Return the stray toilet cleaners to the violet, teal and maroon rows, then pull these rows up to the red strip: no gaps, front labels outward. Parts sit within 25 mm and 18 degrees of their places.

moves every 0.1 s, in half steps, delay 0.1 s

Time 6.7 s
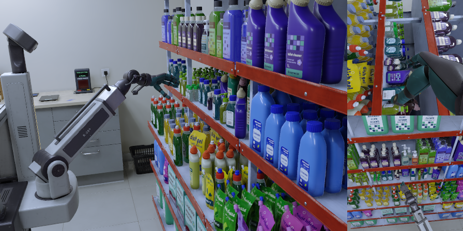C515 R503585690583553483535473590093t515490622i521603619m504605623r487605619l472602598e439578658

R537478433451496479500
R531480442456498481500
R525482450461498485500
R519484459469498489500
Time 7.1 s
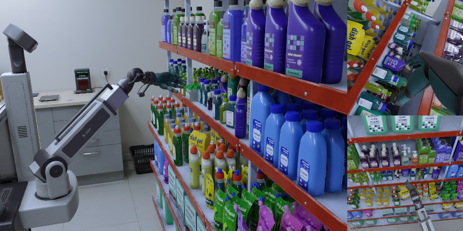C515 R511580675590530470531503595093t515490622i521603619m504605623r487605619l472602598e442576652

R515488469478498493500
R511494481487500494500
R506498491493500497500
hold
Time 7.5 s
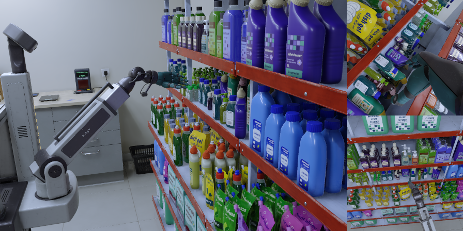C515 R513577670592520467530515594093t515490622i521603619m504605623r487605619l472602598e443575650

hold
hold
hold
R503502498
R505502497
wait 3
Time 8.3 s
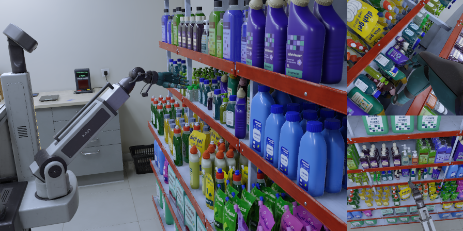C515 R513577669592520467530515594093t515490622i521603619m504605623r487605619l472602598e444575650

Rt500499500i500501500
Rt500493499i500508496m500504498r500502499
Rt500484494i500518489m500514492r500507496l499504497
Rt500478488i500524483m500520487r500515491l499511492
Rt501480485i500518484m500520485r500520486l498517485
Rt499488489i500510490m500511490r500519485l498516484
